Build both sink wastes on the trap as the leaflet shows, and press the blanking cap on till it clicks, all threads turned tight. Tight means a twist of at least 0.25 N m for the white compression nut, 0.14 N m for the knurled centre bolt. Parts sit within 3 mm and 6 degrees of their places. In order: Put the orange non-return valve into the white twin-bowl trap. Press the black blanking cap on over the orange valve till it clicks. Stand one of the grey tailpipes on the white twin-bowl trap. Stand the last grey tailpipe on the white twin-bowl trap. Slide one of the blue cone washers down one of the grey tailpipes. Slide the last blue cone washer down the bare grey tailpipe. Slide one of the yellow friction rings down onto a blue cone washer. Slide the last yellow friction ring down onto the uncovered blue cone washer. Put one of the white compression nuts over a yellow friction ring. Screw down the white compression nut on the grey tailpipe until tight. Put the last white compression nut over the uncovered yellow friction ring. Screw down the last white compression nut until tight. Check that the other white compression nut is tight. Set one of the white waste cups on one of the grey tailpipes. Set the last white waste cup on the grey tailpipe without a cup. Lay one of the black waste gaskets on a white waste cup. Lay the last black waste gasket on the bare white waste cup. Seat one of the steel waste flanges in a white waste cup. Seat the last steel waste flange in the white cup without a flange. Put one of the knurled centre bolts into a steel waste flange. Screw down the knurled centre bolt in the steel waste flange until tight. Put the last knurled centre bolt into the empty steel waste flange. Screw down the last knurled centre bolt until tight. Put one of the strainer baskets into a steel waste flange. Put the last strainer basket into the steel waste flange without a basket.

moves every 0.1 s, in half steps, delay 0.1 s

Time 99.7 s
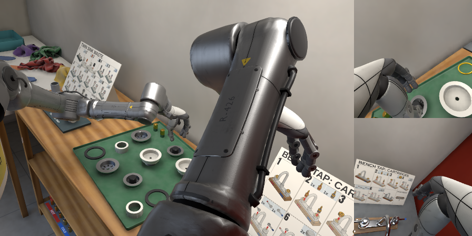C531 R543587363500600500599500512104t509490633i525612635m507613635r489613631e489566283 L512676510501600501423501437036t514475634i525423635m507423635r489456572e405646513

L545528401
L542528402500504500500e556524451
L537528404501504498500e552522451
L530528407501506498500e546522450
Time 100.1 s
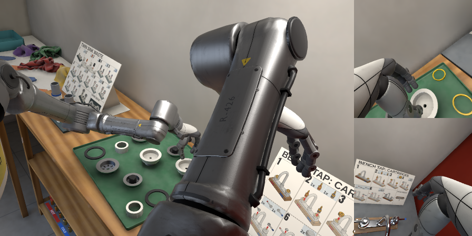C531 R543587362500600500599500512104t509490633i525612635m507613635r489613631e489566283 L522682490500600501421501439036t514475634i525423635m507423635r489456572e417653503

L524526419e537522454
L518524434498504499500
L511524458
L504524480
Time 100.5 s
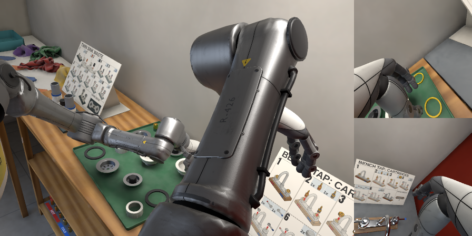C531 R543587362500600500599500512104t509490633i525612635m507613635r489613631e489566283 L527688474501600501419501442036t514475634i525423635m507423635r489456572e425657494

L499514493
hold
hold
hold
hold
